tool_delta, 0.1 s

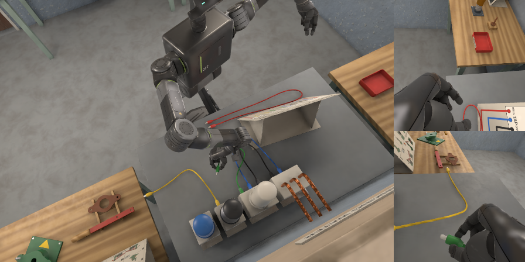R 31 1154 329, 3 91 -42, -99 9 13, 3, tips 17 34 124, 15 60 125, 7 45 62, -10 43 55, -22 42 50. L 477 885 899, 2 71 -70, -74 -46 -49, 16, tips 15 -25 124, 16 -69 126, 7 -43 74, -10 -40 66, -21 -39 59. Base. Camera 2089, -6 91 41, 100 6 0

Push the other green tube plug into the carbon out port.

R522491520508502481497t502524491i504476489m500500499r500500500l501499500 L500500500500500500501t500500500i500499500m500500500r500500500l500500500 B500500500
